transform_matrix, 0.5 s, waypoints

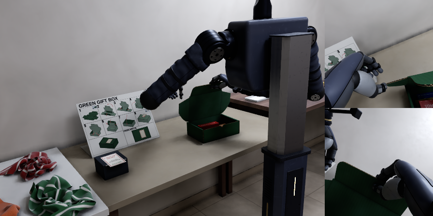R 495 -24 283, 74 48 -47, 46 16 88, 0, tips 19 42 123, 22 56 126, 6 51 125, -12 47 122, -27 49 109. L 513 181 251, 8 -24 -97, -95 -31 0, 26, tips 15 -26 125, 21 -67 125, 5 -68 126, -12 -68 122, -27 -70 109. Base. Camera -951 813 658, 90 -33 -28, -36 -93 -7
right matrix: -0.493 0.457 0.740 0.495 0.864 0.159 0.477 -0.024 0.101 0.875 -0.474 0.283; gripper: 0.000; thumb: 0.019 0.042 0.123; index: 0.022 0.056 0.126; middle: 0.006 0.051 0.125; ring: -0.012 0.047 0.122; little: -0.027 0.049 0.109
left matrix: 0.302 -0.950 0.083 0.513 -0.918 -0.313 -0.243 0.181 0.256 -0.003 -0.967 0.251; gripper: 0.026; thumb: 0.015 -0.026 0.125; index: 0.021 -0.067 0.125; middle: 0.005 -0.068 0.126; ring: -0.012 -0.068 0.122; little: -0.027 -0.070 0.109
base: 0.000 0.000 0.000

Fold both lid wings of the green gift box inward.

right matrix: -0.503 0.182 0.845 0.487 0.864 0.112 0.491 -0.030 -0.005 0.977 -0.213 0.250; thumb: 0.018 0.045 0.122; index: 0.022 0.054 0.125; ring: -0.012 0.048 0.121; little: -0.027 0.050 0.109
left matrix: 0.302 -0.950 0.082 0.515 -0.918 -0.313 -0.242 0.182 0.256 -0.002 -0.967 0.250; index: 0.021 -0.067 0.126; little: -0.027 -0.069 0.109
